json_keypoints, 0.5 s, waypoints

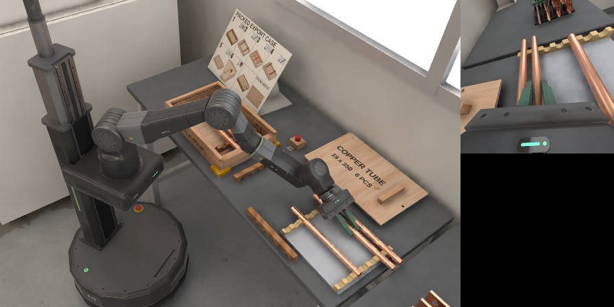R 925 94 30, 78 -27 -56, -45 -87 -21, 19. Base. Camera 947 -870 1225, -31 64 -70, 89 46 3
{"arm": {"points": [831.8, 126.6, 97.5, 934.1, 111.0, 33.8, 916.7, 77.5, 25.7]}, "base": [0.0, 0.0, 0.000]}

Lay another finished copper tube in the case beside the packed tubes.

{"arm": {"points": [824.9, 129.3, 120.6, 923.2, 105.6, 55.2, 914.0, 87.8, 51.0]}}
